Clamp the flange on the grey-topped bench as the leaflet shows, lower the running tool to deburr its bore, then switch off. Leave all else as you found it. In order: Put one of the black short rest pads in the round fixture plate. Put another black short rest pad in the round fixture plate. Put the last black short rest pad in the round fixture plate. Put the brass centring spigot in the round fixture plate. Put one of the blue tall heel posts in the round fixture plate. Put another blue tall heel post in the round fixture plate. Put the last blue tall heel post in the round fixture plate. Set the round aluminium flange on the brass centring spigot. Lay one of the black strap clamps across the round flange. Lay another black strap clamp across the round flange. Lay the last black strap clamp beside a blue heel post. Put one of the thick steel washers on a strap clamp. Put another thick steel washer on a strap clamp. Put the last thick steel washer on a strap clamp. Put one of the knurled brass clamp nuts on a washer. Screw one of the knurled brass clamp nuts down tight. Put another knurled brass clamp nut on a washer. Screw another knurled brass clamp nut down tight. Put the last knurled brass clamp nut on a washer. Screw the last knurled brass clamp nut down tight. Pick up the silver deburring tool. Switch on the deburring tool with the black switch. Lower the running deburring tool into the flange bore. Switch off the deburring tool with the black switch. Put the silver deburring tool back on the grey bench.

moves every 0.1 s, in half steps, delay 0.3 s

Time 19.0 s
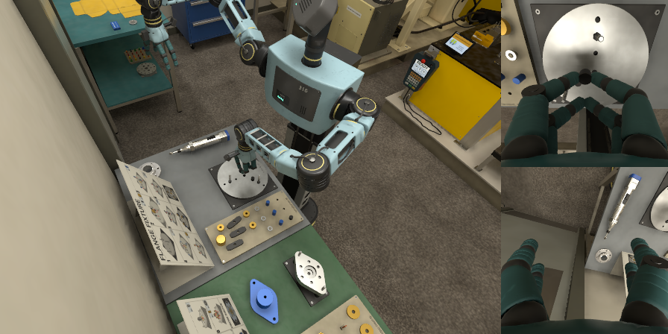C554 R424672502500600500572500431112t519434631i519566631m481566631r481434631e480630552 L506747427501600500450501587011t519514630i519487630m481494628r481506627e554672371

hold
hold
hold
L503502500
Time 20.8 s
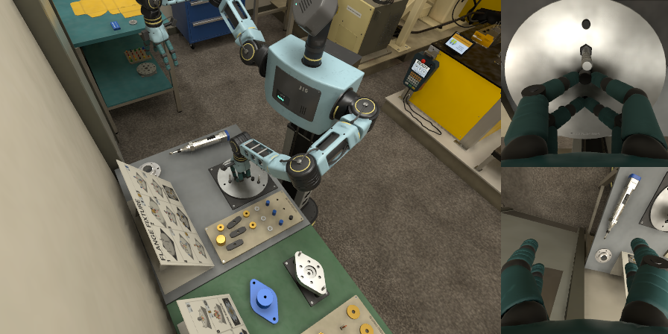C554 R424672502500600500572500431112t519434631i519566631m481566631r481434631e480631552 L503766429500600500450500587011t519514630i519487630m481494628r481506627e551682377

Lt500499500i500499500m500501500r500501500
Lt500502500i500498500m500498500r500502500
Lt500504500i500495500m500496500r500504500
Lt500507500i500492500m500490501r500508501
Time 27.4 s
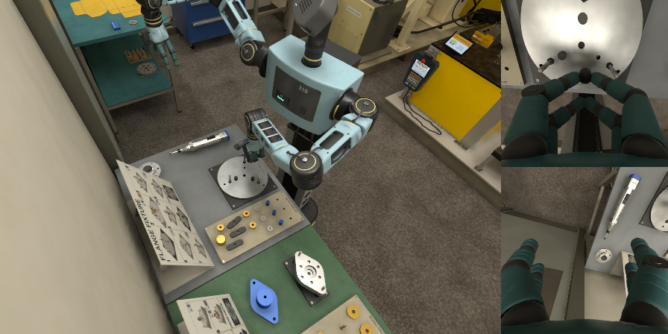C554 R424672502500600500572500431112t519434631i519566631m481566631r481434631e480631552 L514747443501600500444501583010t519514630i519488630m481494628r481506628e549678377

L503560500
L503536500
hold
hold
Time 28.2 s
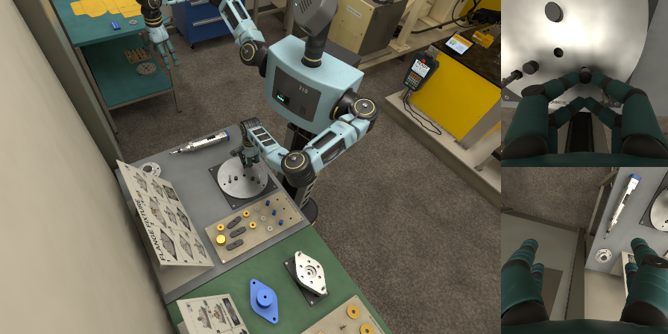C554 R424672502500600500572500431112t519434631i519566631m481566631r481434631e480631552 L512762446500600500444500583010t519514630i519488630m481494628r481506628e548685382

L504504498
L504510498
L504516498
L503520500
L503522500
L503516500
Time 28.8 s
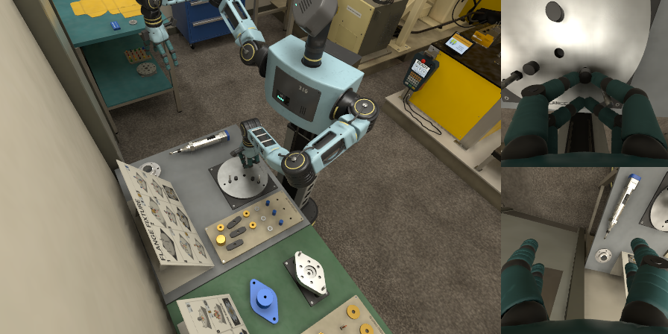C554 R424672502500600500572500431112t519434631i519566631m481566631r481434631e480631552 L512763445500600500444500583010t519514630i519488630m481494628r481506628e548686382

hold
hold
hold
Lt500494499i500511496m500505498r500495498
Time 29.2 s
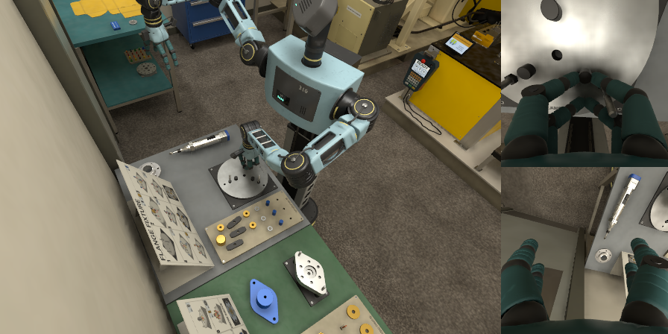C554 R424672502500600500572500431112t519434631i519566631m481566631r481434631e480631552 L512766445500600500444500583010t519514630i519488630m481494628r481506628e548687382

Lt500498499i500504498m500502499r500498499
Lt500501500i500499500m500499500r500501500
Lt500503499i500496500m500497500r500503500
Lt500505500i500495500m500495500r500505500
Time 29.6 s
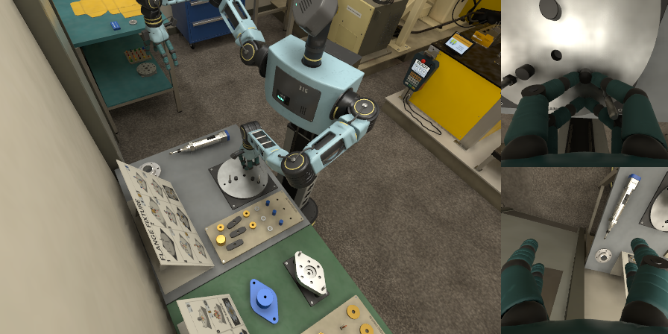C554 R424672502500600500572500431112t519434631i519566631m481566631r481434631e480631552 L512766445500600500444500583011t519515630i519488630m481494628r481507628e548687382

Lt500511501i500488501m500485502r500513502
Li500486501m500485502r500514503
Lt500507501i500486501m500487502r500513503
Lt500504501i500489501m500492502
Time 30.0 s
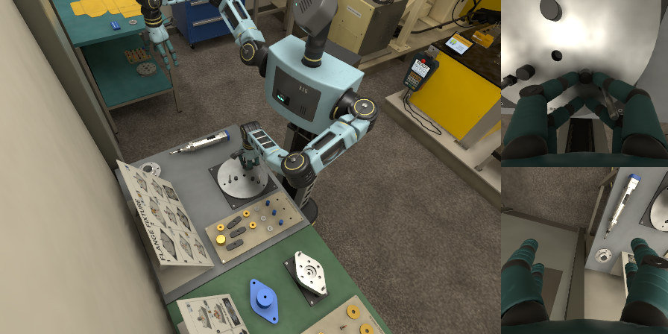C554 R424672502500600500572500431112t519434631i519566631m481566631r481434631e480631552 L512766445500600500444500583018t519519630i519484630m481491628r481510628e548687382

Lr500505501
L503496500i500495500
L503474500i500498500m500498500
L503446500i500502500m500498500
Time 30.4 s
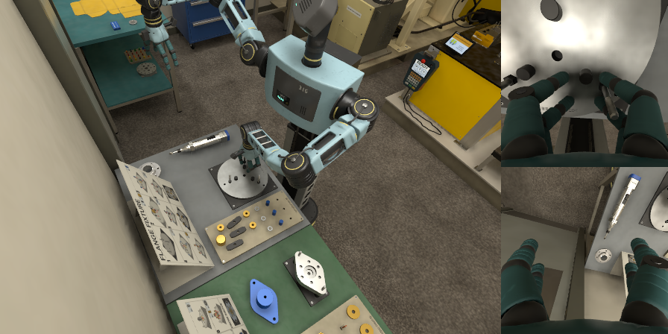C554 R424672502500600500572500431112t519434631i519566631m481566631r481434631e480631552 L512766445500600500444500583039t519526631i519471631m481477631r481523631e548687382

L501408496500506500500t500499500i500506500
L499388486500512500500t500498500
L487398447500530500500
L475426404500548500500
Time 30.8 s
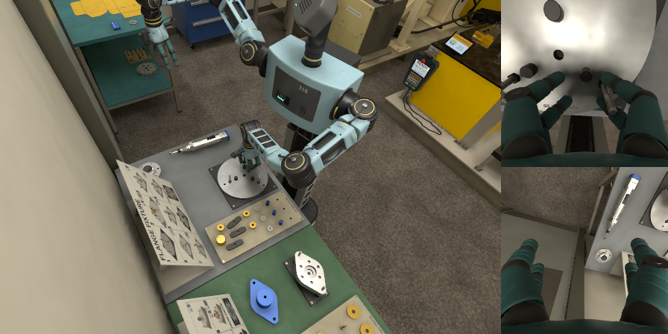C554 R424672502500600500572500431112t519434631i519566631m481566631r481434631e480631552 L512761445500600500444500583042t519527631i519469631m481475631r481525631e548684381

L465458370500562500500
L460480350500568500500i500501500
L457490345500570500500
L457496342500572500500
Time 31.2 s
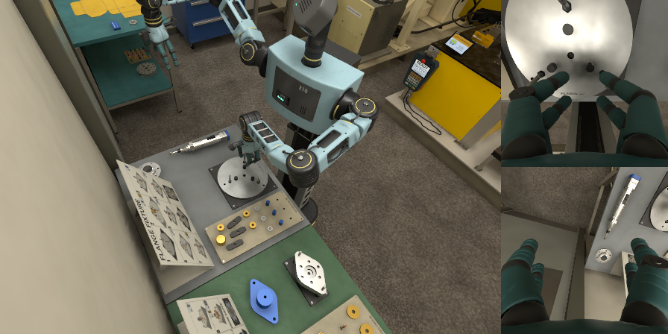C554 R424672502500600500572500431112t519434631i519566631m481566631r481434631e480631552 L509747437500600500458500591036t519526631i519474631m481474631r481525631e553675373

L455496341499572502500
L455498341499572502500
L455498341499572502500
L457500339499572502500
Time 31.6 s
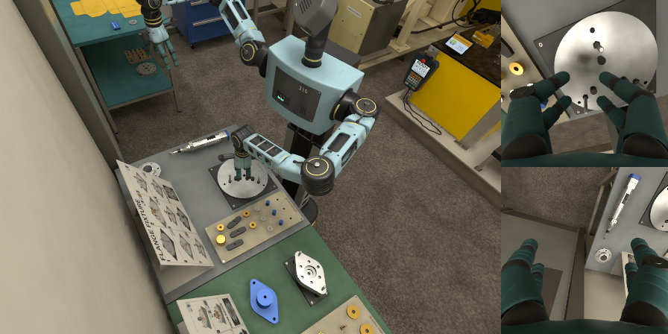C554 R424672502500600500572500431112t519434631i519566631m481566631r481434631e480631552 L503746414500600501494499600035t519526631i519474631m481474631r481525631e561672366

L458500341499572502500
L458502341499572502500
L458510343499572502500
L462522352497572503500
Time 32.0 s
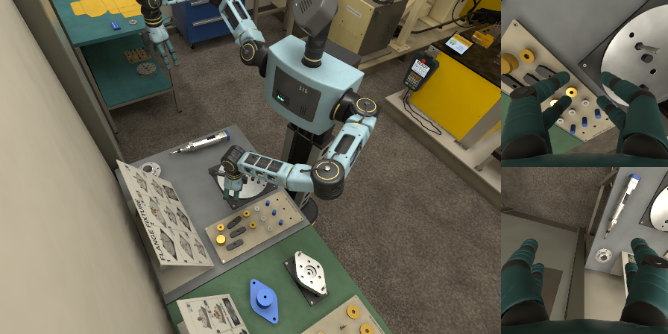C554 R424672502500600500572500431112t519434631i519566631m481566631r481434631e480631552 L495746389500600501531499595035t519526631i519474631m481474631r481525631e565671363

L469550378497568503500
L477576411497560503500
L488592449496548502500
L495592475496536502500
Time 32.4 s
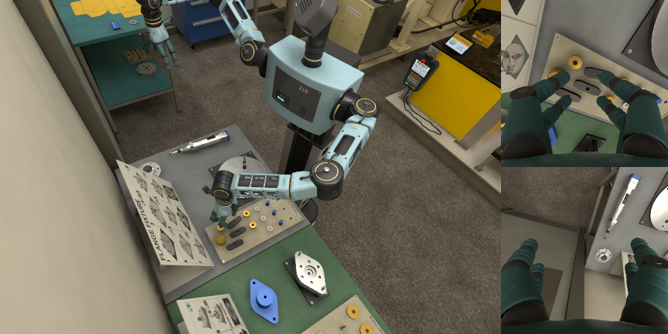C554 R424672502500600500572500431112t519434631i519566631m481566631r481434631e480631553 L488748366500600502564498577035t519526631i519474631m481474631r481525631e562674365

L499578492
L501560498
L503538503
L503520503
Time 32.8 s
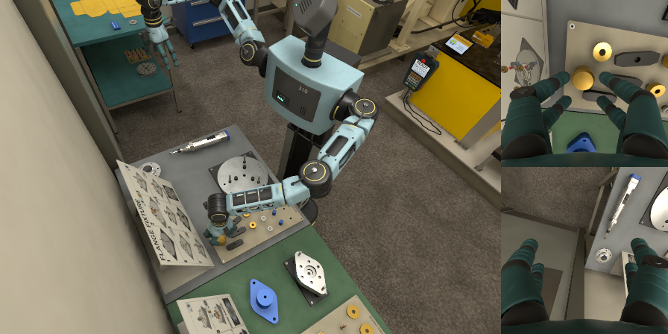C554 R424672502500600500572500431112t519434631i519566631m481566631r481434631e480631553 L486760356500600501581499559035t519526631i519474631m481474631r481525631e557682371

hold
hold
hold
hold
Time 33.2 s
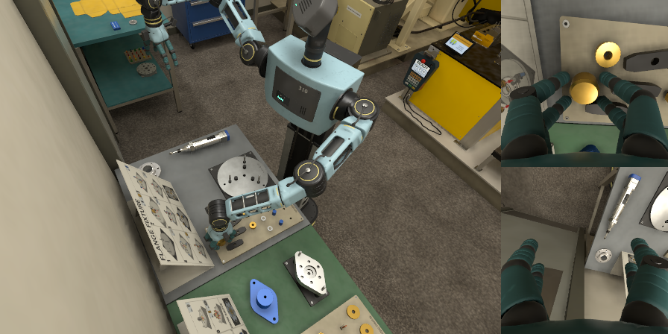C554 R424672502500600500572500431112t519434631i519566631m481566631r481434631e480631553 L486767356500600500583500556035t519526631i519474631m481474631r481525631e556684373

Lt500487500i500512500m500512500r500488500
hold
L504498501i500512500m500512500r500488500
Lt500498498i500504498m500504498r500496498
Lt500494496i500510495m500510495r500490495
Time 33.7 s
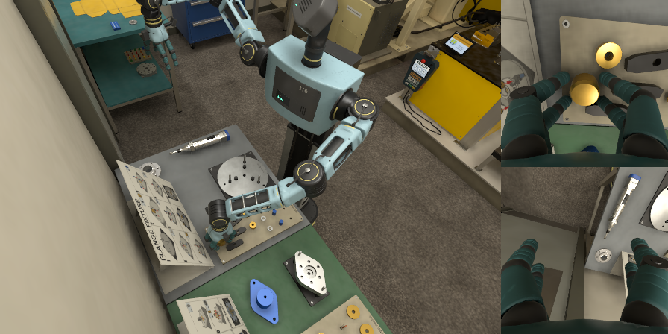C554 R424672502500600500572500431112t519434631i519566631m481566631r481434631e480631553 L486767356500600500583500556026t519520632i519478631m481478631r481521631e556684373

Lt500491495i500515493m500515493r500486493
L503486503i500514494
L503466503500498500500t500492497m500513495
L505438504500492500500
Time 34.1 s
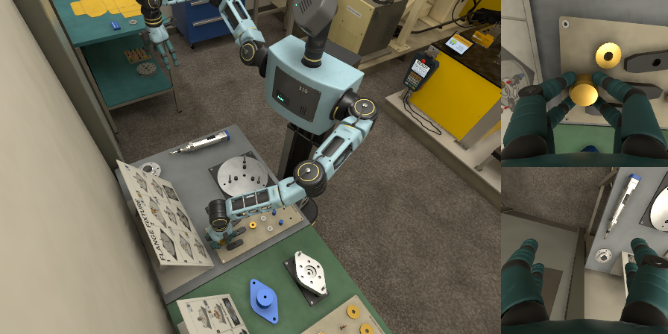C554 R424672502500600500572500431112t519434631i519566631m481566631r481434631e480631552 L486767356500600500583500556017t519516630i519483631m481483631r481517631e556684373

L505410507500482500500
L509390520500472500500t499492497i500515494m500515494r500484493
L514380540500464500500t499490496i500518492m500517492r500482492
L525394567501460498500t499489495i500520491m500520491r500480490e532438467
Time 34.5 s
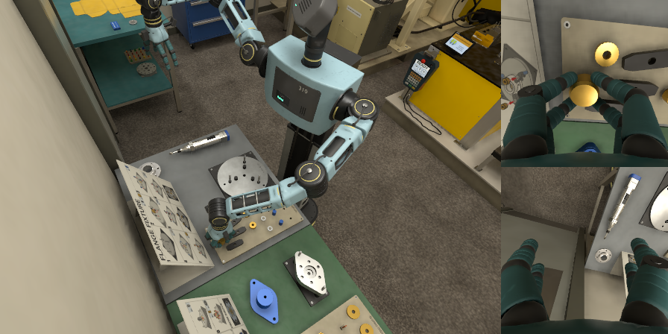C554 R424672502500600500572500431112t519434631i519566631m481566631r481434631e480631553 L486762357500600500582500558015t519515630i519484630m481484630r481516630e558681370

L533422595501458498500e533450473
L539454618501458498500m500519491e522466482
L544478632503458500500e515480489
L544490638503458500500
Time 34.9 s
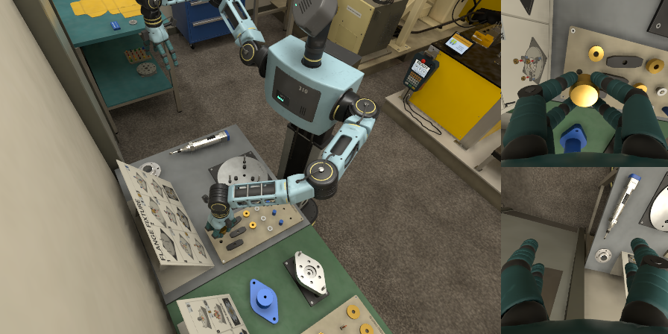C554 R424672502500600500572500431112t519434631i519566631m481566631r481434631e480631553 L488746363499600499570501571014t519514630i519484630m481484630r481516630e563671364

L546496639503458500500
L546496639501458498500
L546498642501458498500
L546498642501458498500
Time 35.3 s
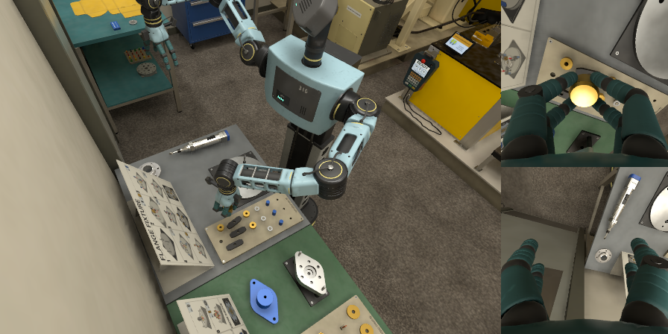C554 R424672502500600500572500431112t519434631i519566631m481566631r481434631e480631553 L493742382499600499553501585014t519514629i519484630m481484630r481515630e566668362

L546498642503458500500
L544498641503458500500
L546500639503458500500
L542514628501460498500
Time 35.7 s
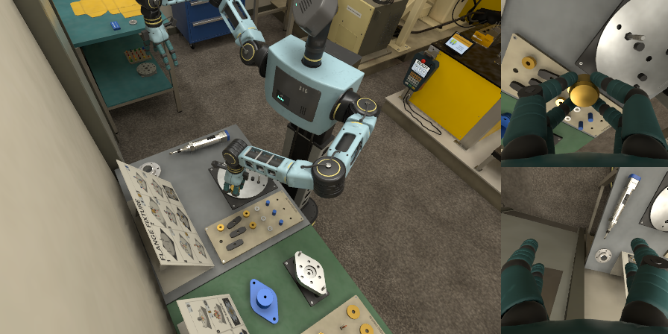C554 R424672502500600500572500431112t519434631i519566631m481566631r481434631e480631553 L499742404500600499533501595014t519514629i519484630m481484630r481515630e562668365

L537540612500462500500
L528564583500470500500
L518582551
L511584525
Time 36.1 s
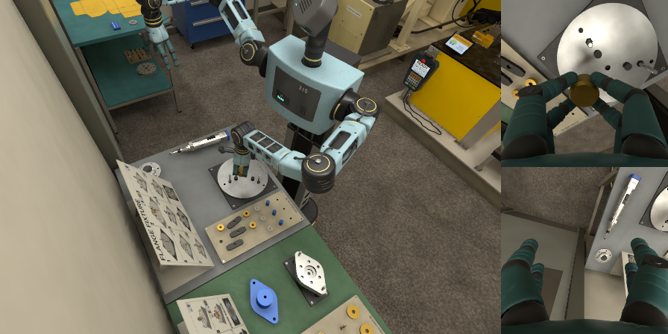C554 R424672502500600500572500431112t519434631i519566631m481566631r481434631e480631552 L506743424500600500511500599014t519514629i519484630m481484630r481515630e555671370

L506576508
L506556502
L504532501502500501500
hold
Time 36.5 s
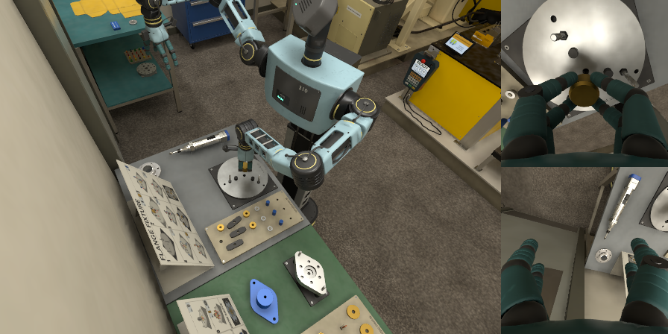C554 R424672502500600500572500431112t519434631i519566631m481566631r481434631e480631552 L508755432500600499501501600014t519514629i519484630m481484630r481515630e552678375

hold
Lt499491497
hold
hold
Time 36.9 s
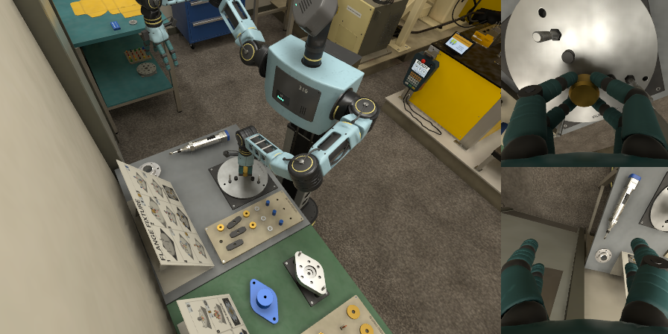C554 R424672502500600500572500431112t519434631i519566631m481566631r481434631e480631552 L508761433500600500501500600014t519514629i519484630m481484630r481515630e552680375

L501500498
L500502497
L498508499
L500514500
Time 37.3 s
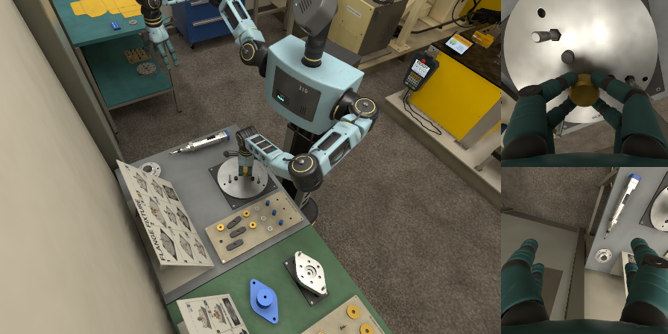C554 R424672502500600500572500431112t519434631i519566631m481566631r481434631e480631552 L508761433500600500501500600014t519515630i519484630m481484630r481516630e552680375

L503522500
L503526500
L503520500
hold
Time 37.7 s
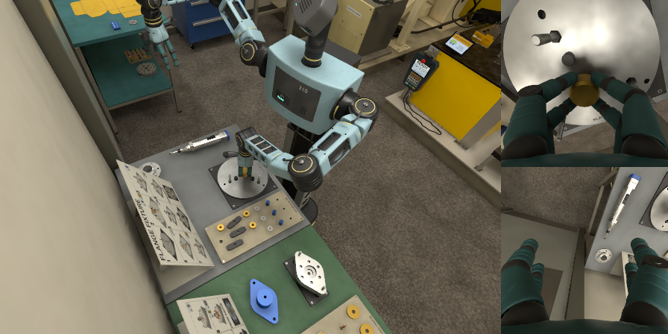C554 R424672502500600500572500431112t519434631i519566631m481566631r481434631e480631552 L508762432500600500501500600014t519515630i519484630m481484630r481516630e552681376

hold
hold
L503502500t500492497i501515493m501514494r501484493
Lt500497499i500505498m500505498r500495498
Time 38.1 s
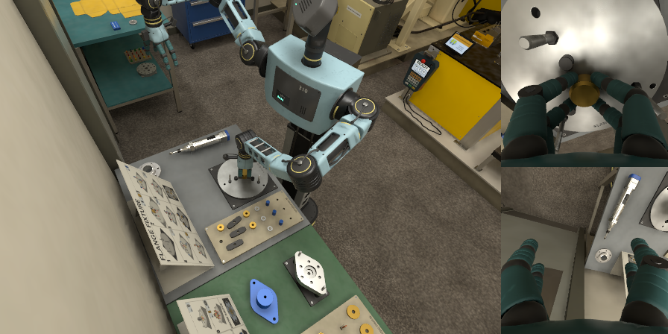C554 R424672502500600500572500431112t519434631i519566631m481566631r481434631e480631552 L508765432500600500501500600014t519515630i519484630m481484630r481516630e552682376

Lt500501500i500499500m500499500r500501500
Lt500503500i500497500m500497500r500503500
Lt500504500i500497500m500497500r500503500
hold
Lm500498500r500502500
Lm500499500r500501500
L503494500i500499500
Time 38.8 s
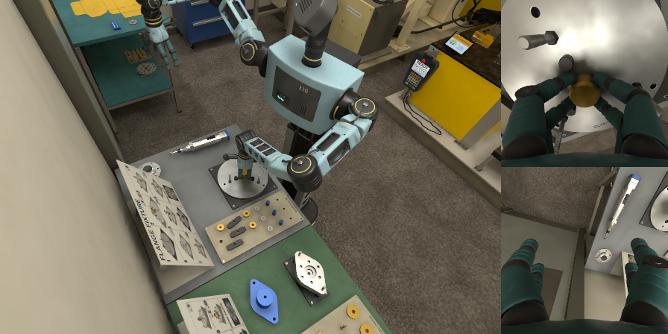C554 R424672502500600500572500431112t519434631i519566631m481566631r481434631e480631552 L508766432500600500501500600022t519519630i519481630m481481630r481520630e552683376

L503474500t500502501i500498501m500499501r500501501
L503446500m500498501r500502501
L504414498500498500500t499503501i500498501
L509394492
L528402469500494500500i500499500
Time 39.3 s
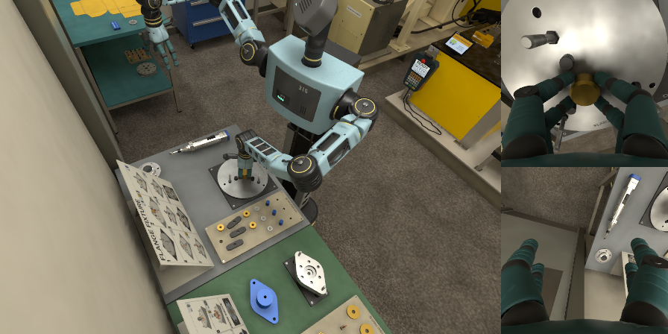C554 R424672502500600500572500431112t519434631i519566631m481566631r481434631e480631552 L508763432500600500501500600025t519521631i519479631m481479631r481521631e552681376

L553422443498490499500m500499500
L575452416498486499500
L587476401498486499500
L592490395501486498500
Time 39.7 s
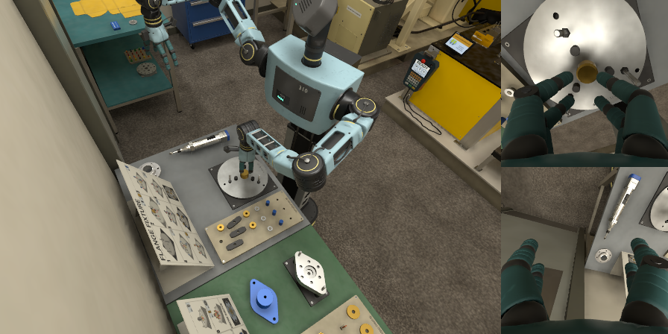C554 R424672502500600500572500431112t519434631i519566631m481566631r481434631e480631552 L510748429499600500498500600028t518522631i519478631m481478631r481522631e556674370

L595500395501486498500
L593512398500484497500e626484451
L589528402498484499500
L574556421498486499500
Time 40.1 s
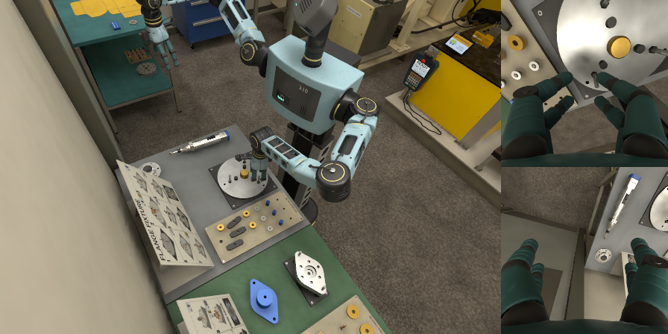C554 R424672502500600500572500431112t519434631i519566631m481566631r481434631e480631552 L523745414499600501491499600028t518522631i519478631m481478631r481522631e573670359

L554580441498486499500
L534592466
L518588481498492499500
L511574493
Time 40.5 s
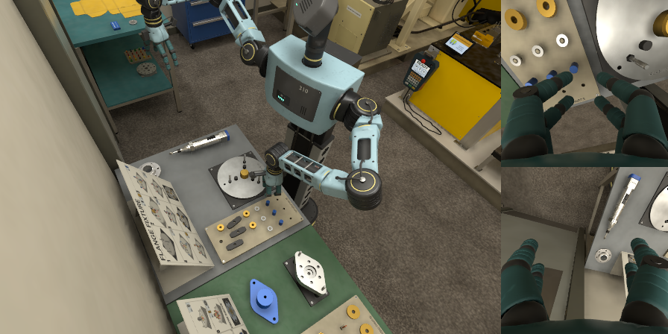C554 R424672502500600500572500431112t519434631i519566631m481566631r481434631e480631552 L535752401499600500483500599028t518522631i519478631m481478631r481522631e590670354

L506556499
L504536501
hold
hold
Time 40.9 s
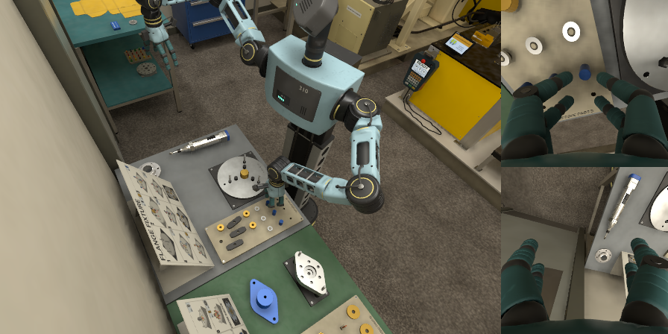C554 R424672502500600500572500431112t519434631i519566631m481566631r481434631e480631552 L537764398500600500480500598028t518522631i519478631m481478631r481522631e590676355

hold
hold
hold
hold
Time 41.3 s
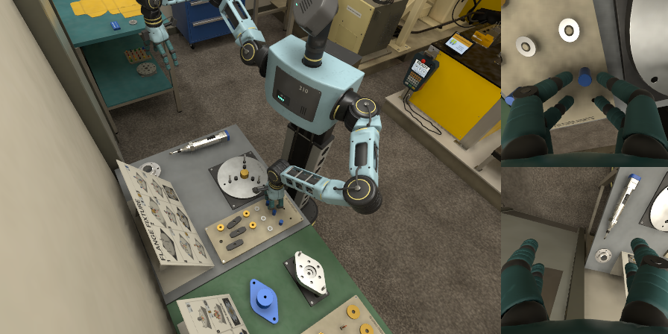C554 R424672502500600500572500431112t519434631i519566631m481566631r481434631e480631552 L537767398500600500480500598028t518522631i519478631m481478631r481522631e590678355

Lt500489500i500511500m500511500r500489500
Lt500497499i500504499m500504499r500495499
Lt500496500i500504500m500504500r500496500
Lt500495500i500505500m500505500r500495500
Lt500496500i500504500m500504500
Lt500495500i500504500m500504500r500495500
Lt500498499r500498499
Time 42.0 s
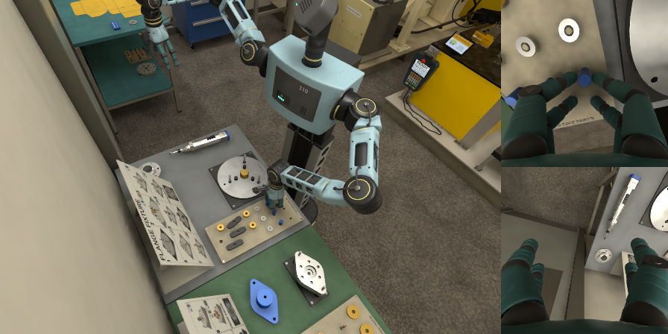C554 R424672502500600500572500431112t519434631i519566631m481566631r481434631e480631552 L537767398500600500480500598018t518517631i519483631m481483631r481516631e590678355

Lt500494498i500509497m500507497r500493497
Lt500491496i500515494m500512495r500488494
Lt500490496i500517493m500514494r500487494
L503492500t500489495i500517492r500489495
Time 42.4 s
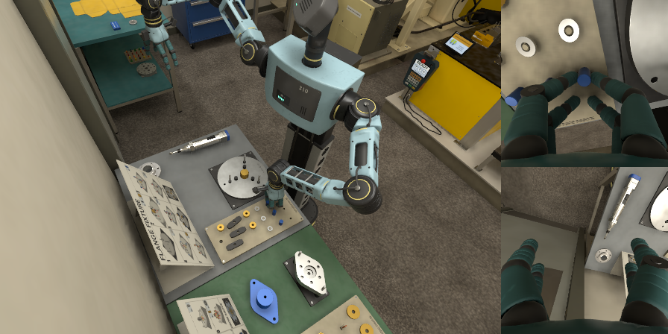C554 R424672502500600500572500431112t519434631i519566631m481566631r481434631e480631552 L537767399500600500480500598013t518514631i519485631m481487631r481512631e590678355

L502476501t500490496
L502452501500496500500
L502426504500492500500r500492496
L500402516502488501500e508454494
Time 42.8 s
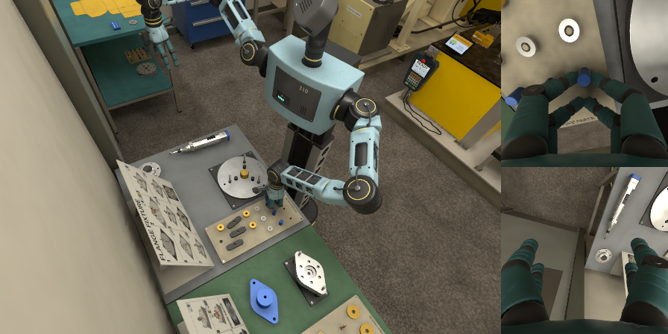C554 R424672502500600500572500431112t519434631i519566631m481566631r481434631e480631552 L537767398500600500480500598011t518513630i519486631m481494628r481505628e590678355

L499386533500486500500e493450496
L494392560500484500500e469458500
L489418592501482498500e430478512
L486462611501482498500e404500522
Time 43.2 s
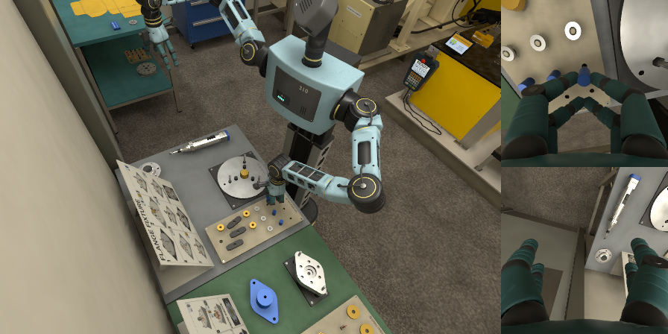C554 R424672502500600500572500431112t519434631i519566631m481566631r481434631e480631552 L537757399500600500477500597010t518513630i519486631m481493628r481505628e592673354

L486510613501484498500
L492550592501486498500
L496578559
L500586528
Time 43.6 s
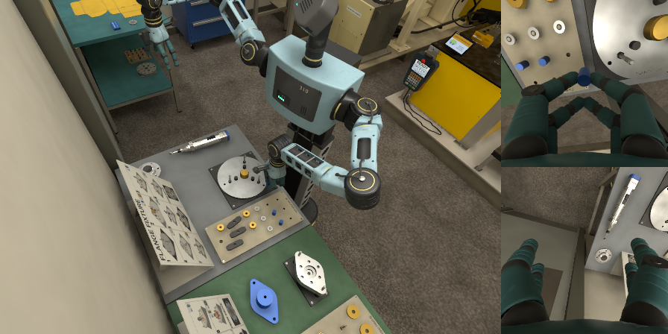C554 R424672502500600500572500431112t519434631i519566631m481566631r481434631e480631552 L534744412500600500467500594010t518513630i519486631m481493628r481505628e580669356

L504580511
L506562502
L504538501
L503518500
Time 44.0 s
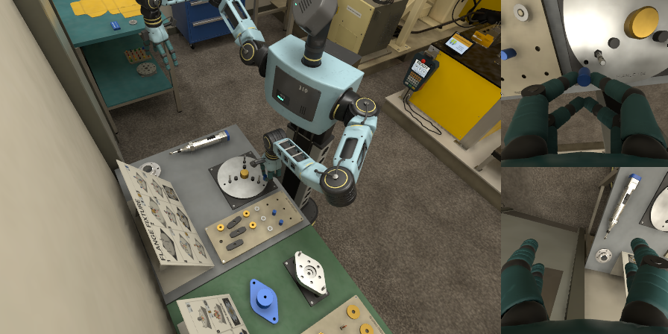C554 R424672502500600500572500431112t519434631i519566631m481566631r481434631e480631552 L533754422501600500462501593010t518513630i519486631m481493628r481505628e572677361

hold
hold
hold
hold
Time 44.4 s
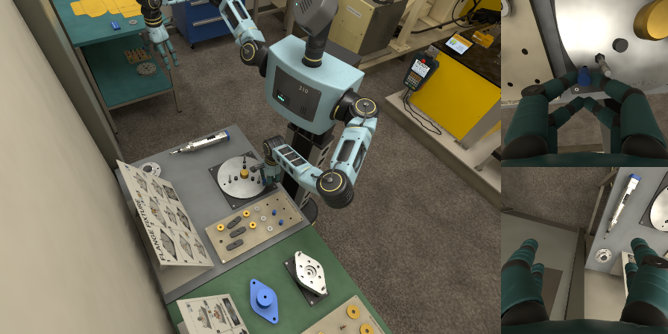C554 R424672502500600500572500431112t519434631i519566631m481566631r481434631e480631552 L533761422501600500462500593010t518513630i519486631m481493628r481505628e572680361

L503500500500500503500
L502502501
L503510503
L503516500
L503522500
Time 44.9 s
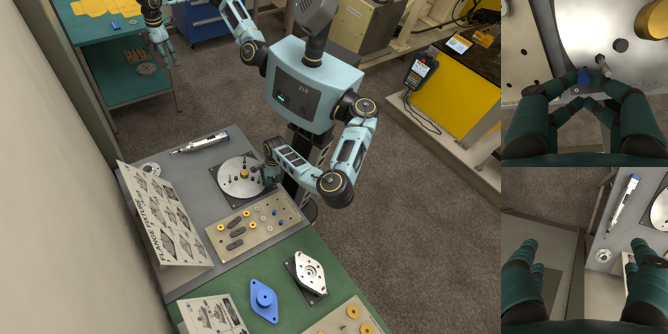C554 R424672502500600500572500431112t519434631i519566631m481566631r481434631e480631552 L533761422500600500462500593010t518513630i519486631m481493628r481505628e572680361

L503522500
hold
L503510500
hold
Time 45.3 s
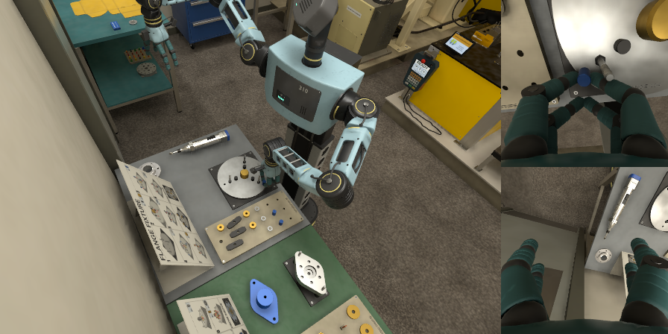C554 R424672502500600500572500431112t519434631i519566631m481566631r481434631e480631552 L533764422499600500462500593010t518513630i519486631m481493628r481505628e572682361

hold
hold
Lt500495498i500509497m500504498r500496498
Lt500499500i500500501m500499500r500499500
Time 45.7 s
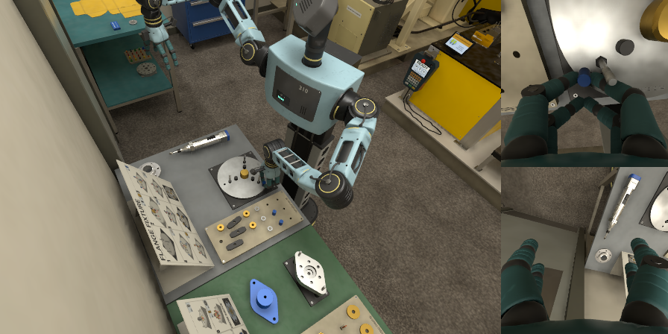C554 R424672502500600500572500431112t519434631i519566631m481566631r481434631e480631552 L533765422499600500462500593010t518513630i519486631m481493628r481505628e572682362

Lt500502500i500498500m500498500r500502500
Lt500504500i500496500m500496500r500504500
Lt500508500i500492499m500491501r500511501
Lt500509500i500492500m500489502r500512502
Lt500505500i500495500m500490502r500511502
